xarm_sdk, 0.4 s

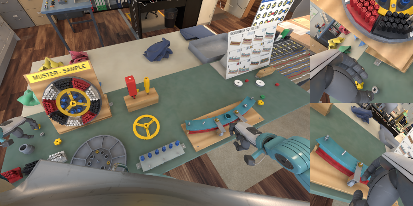R 327 -286 129, 0 0 -100, 98 18 0, 13, tips 17 27 106, 17 67 108, 7 44 74. L 258 617 78, 3 1 -100, -96 -26 -3, 27, tips 15 -26 125, 23 -67 125, 6 -68 125. Base. Camera 103 10 651, 57 8 -82, 14 -99 0
right.set_servo_cartesian([326.8, -285.7, 128.7, 179.9, 0.1, 100.4])
right.set_gripper_position(115)
right.move_thumb(17.0, 27.1, 106.3)
right.move_index(17.3, 66.8, 107.7)
right.move_middle(6.6, 43.5, 73.7)
left.set_servo_cartesian([258.2, 616.7, 77.5, -178.4, -0.1, -74.8])
left.set_gripper_position(238)
left.move_thumb(14.9, -25.6, 124.7)
left.move_index(23.4, -67.2, 125.5)
left.move_middle(6.5, -67.8, 125.5)
base.move(0.0, 0.0, 0.0)

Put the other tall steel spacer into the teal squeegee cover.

right.set_servo_cartesian([326.3, -285.7, 128.9, 179.8, 0.0, 100.4])
right.set_gripper_position(118)
right.move_thumb(17.4, 26.7, 106.4)
right.move_index(17.0, 66.7, 107.6)
right.move_middle(6.6, 43.9, 73.1)
left.set_servo_cartesian([268.8, 625.9, 61.0, -178.1, 0.2, -74.6])
left.set_gripper_position(234)
left.move_thumb(14.9, -25.8, 124.7)
left.move_index(23.4, -67.4, 125.5)
left.move_middle(6.5, -67.3, 125.5)
base.move(0.0, -0.1, 0.0)
